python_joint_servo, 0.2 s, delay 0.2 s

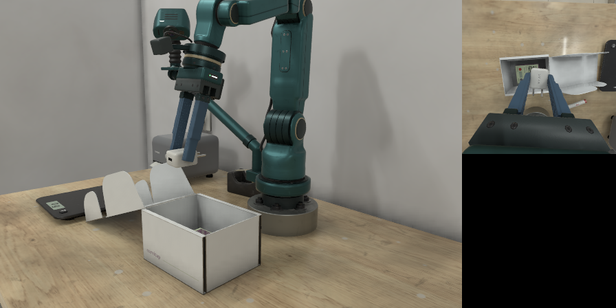R joints -12 -11 116 -6 60 -161, 242 -8 185, 27 -3 -96, -8 -100 0, 35. Camera 592 525 318, -64 -74 -21, -76 65 0
arm.servo_j([-0.215, -0.191, 2.025, -0.098, 1.044, -2.807])
arm.gripper.move(0.035)

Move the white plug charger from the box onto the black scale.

arm.servo_j([0.221, -0.065, 1.883, -0.106, 1.068, -2.903])
arm.gripper.move(0.024)
